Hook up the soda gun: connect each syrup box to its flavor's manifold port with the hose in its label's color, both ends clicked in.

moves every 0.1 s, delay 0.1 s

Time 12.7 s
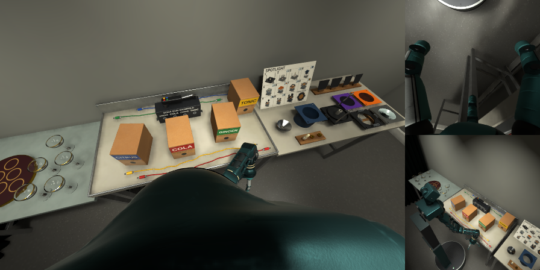C559 R561714304500600500480500598148t500416653i573542653m427542653e518639272

hold
R500498499501499499500
R500495498503498498500
R500489496506497496500
R499483494508495495500
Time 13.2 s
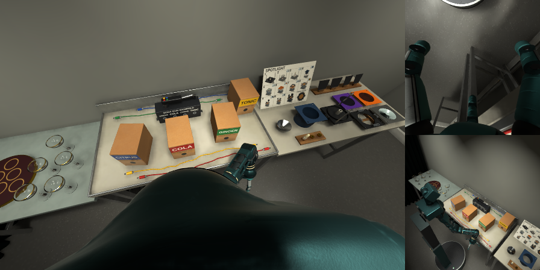C559 R561713304502600503478497598148t500416653i573542653m427542653e517640270

R495475495509492494500
R489468500510489494500
R482465506510487494500
R477465512511486494500
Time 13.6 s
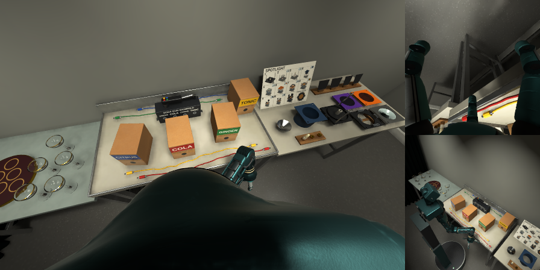C559 R558701304510598518465486592148t500416653i573542653m427542653e508645259

R474466516511486495500
R473466518511485496500
R472466519511484496500
R471466520511484496500
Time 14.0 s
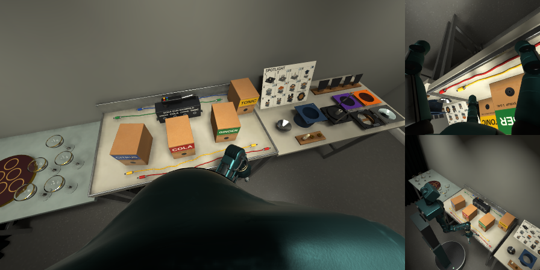C559 R547685311511593536444476579148t500416653i573542653m427542653e500646250

R470468521511484497500
R468471523511484499500
R465473525510483499500
R463475526509483500500
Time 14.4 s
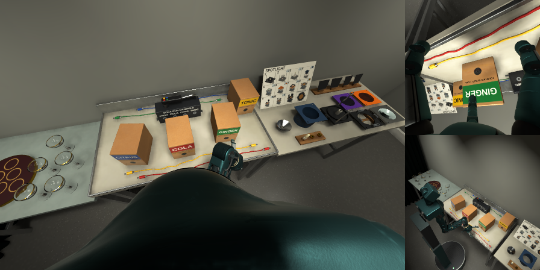C559 R534671321504585552426467559148t500416653i573542653m427542653e498646246

R462477528507483501500
R460478530506482501500
R459481531505482501500
R459483531504482502500
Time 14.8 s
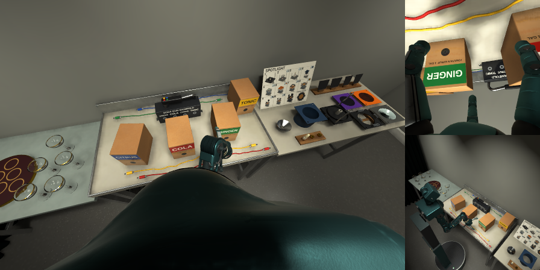C559 R516661334489579560414463534148t500416653i573542653m427542653e498646251

R459485532503482502500
R458486532502482501500
R458487532500482501500
R455486537500483502500
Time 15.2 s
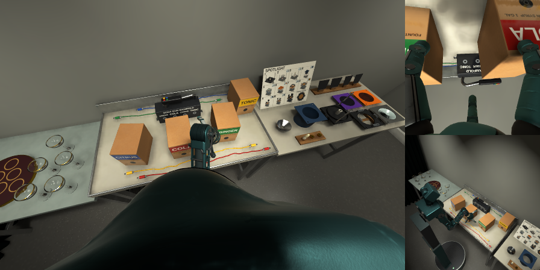C559 R498655347472578555408462507148t500416653i578545650m427542653e497645263

R451487542499485503500i492495504
R449488545498487503500i484491509
R448489545496489502500i477487513
R450491544495490502500i470482516
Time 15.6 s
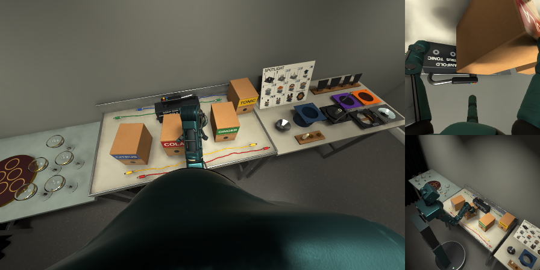C559 R478650361456581539410461480148t500416652i595555639m427542653e493639281

R453494542494491501500i462478520
R455498540492492500500i455474522
R457506534489491499500i465480515
R461507525488490499500i501501500
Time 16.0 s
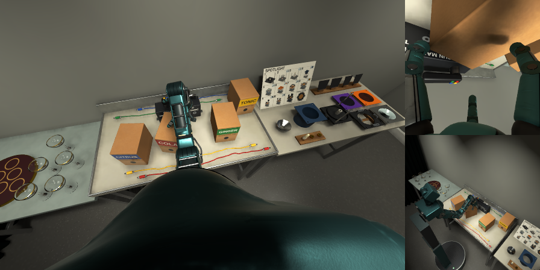C559 R460648374451585519415458468145t500412651i561535657m427542653e486626300

R464508518489490499500i514508496
R468508514491490499500i515509495
R475508510493492500500
R483507508495495501500
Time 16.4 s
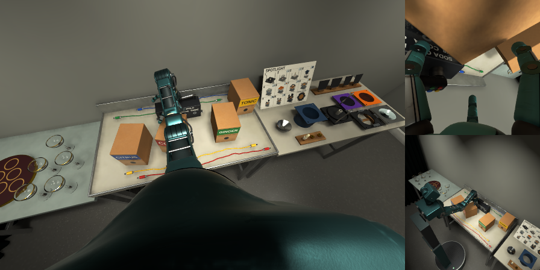C559 R444651382450587496421453461148t500416653i570541654m427542653e478609314

R491506506497497500500i502501499
hold
R500500500
hold
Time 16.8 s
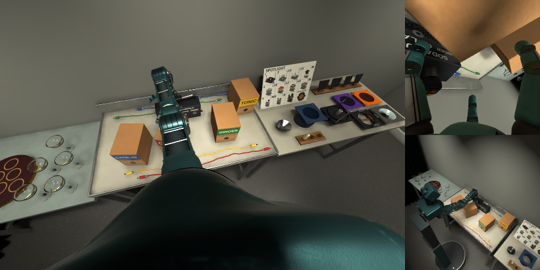C559 R440653383450586491423451460148t500416652i573542652m427542653e475599318

hold
hold
hold
R501501501
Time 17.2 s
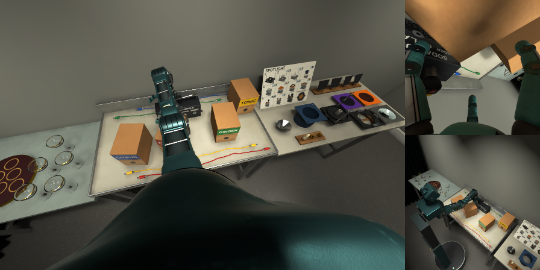C559 R440653383450586491423451460148t500416652i573542652m427542653e475600318

hold
hold
R500499500
hold
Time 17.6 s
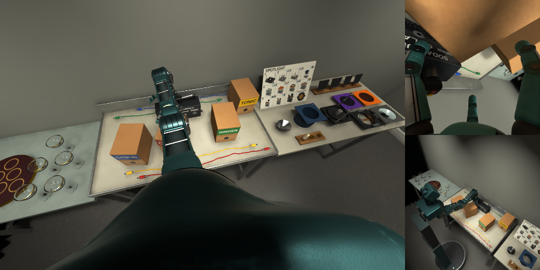C559 R441653383450586491422451460148t500416652i573542652m427542653e475600318

R500499500
R500495500e500495500
R500486500e500487500
R500479500e500482500
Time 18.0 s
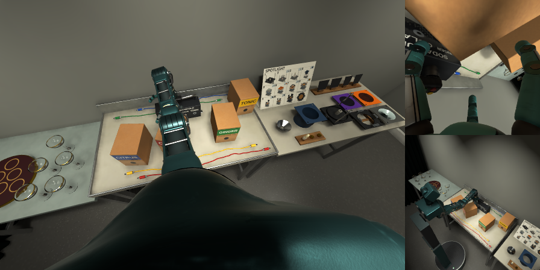C559 R441653383450586491422451460148t500416652i573542652m427542653e475600318

R500476499e500481500
R500478500e500481500
R500484500e500482500
R500492500e501486499
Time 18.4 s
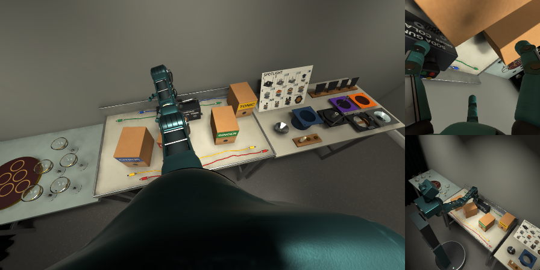C559 R440651383450586492422451460148t500416652i573542652m427542653e475600319

Re501493499
hold
hold
hold
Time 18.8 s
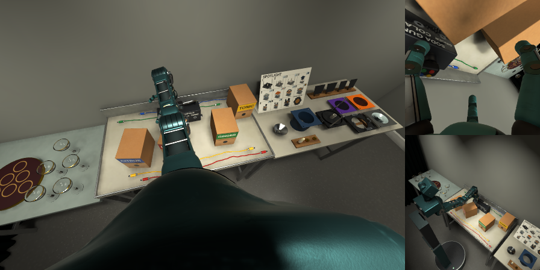C559 R441653383450586491423451460148t500416652i573542652m427542653e475600318

R502500494
R505500486
R508503476500500501500
R509506471
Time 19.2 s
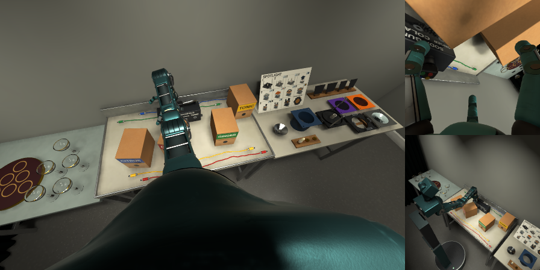C559 R443654377450586492423451460148t500416652i573542652m427542653e477608313

R506517480
R502527493
R500526500
R497530500498499501500
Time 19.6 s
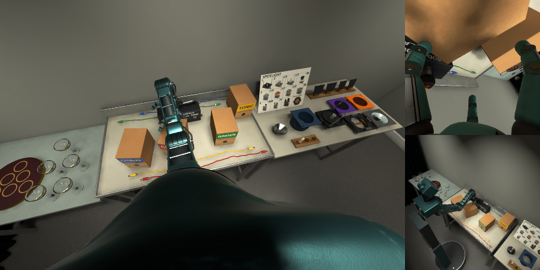C559 R444658375451587494422453459148t500420653i573542652m427542653e477615310

R496530500t500494499
Rt500491498
Rt500489497
Rt500487496
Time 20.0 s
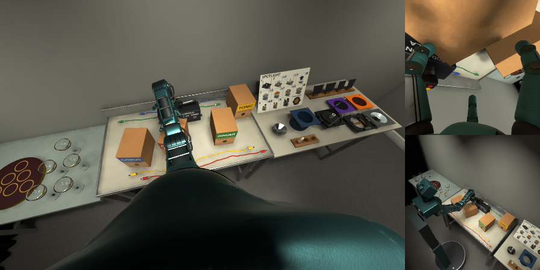C559 R444659376455589498419459458146t500424654i573542652m427542653e476616311

R496526498t500485496
R497525495t500484496
R499526492t500483495
R501526489t500484494
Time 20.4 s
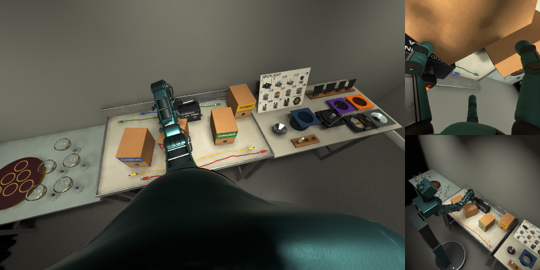C559 R444659375455590499420459457148t500420654i573542652m427542653e476617309

R503527486t500485494
R506526484t500486494
R508526481t500487494
R500501505500500500500t500489495
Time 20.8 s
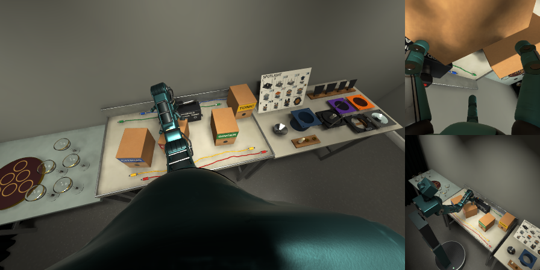C559 R444659371455589500422460452148t500413652i573542652m427542653e478621304

hold
Rt500497499
Rt500508504
Rt500510504
